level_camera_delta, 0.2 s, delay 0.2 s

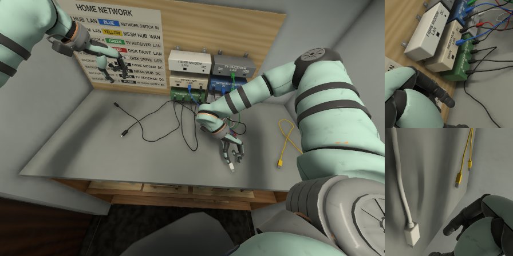R 197 445 211, 12 68 -73, 99 0 16, 16, tips 13 20 104, 12 60 105, 6 36 63. L -226 244 394, -1 100 0, -69 0 -72, 16, tips 13 -19 104, 13 -59 105, 5 -36 62. Base. Head -25 40. Camera 496, 7 78 63, 100 -8 0

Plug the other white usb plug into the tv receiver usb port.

R500505500500499500501t501500500i500500500m500500499 L500500500500500500500t500500500i500500500m500500500 B500500500 E501500
